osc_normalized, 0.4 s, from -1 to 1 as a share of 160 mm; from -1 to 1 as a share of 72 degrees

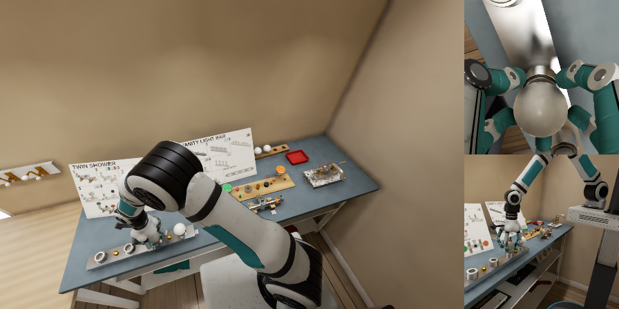R 392 412 89, 0 0 -100, 31 -95 0, 57, tips 0 -37 147, 34 -11 146, 22 28 146, -20 31 146, -35 -10 146. Base. Camera 18 166 910, 66 -21 -72, -30 -95 0

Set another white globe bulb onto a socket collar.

[-0.003, 0.005, 0.011, 0.000, 0.000, 0.000, 0.21, 0.000, 0.000, 0.000, 0.000, 0.000, 0.000, 0.000, 0.000, 0.000, -0.003, -0.006, 0.000, -0.003, -0.007, 0.000, 0.000, 0.000, 0.000]
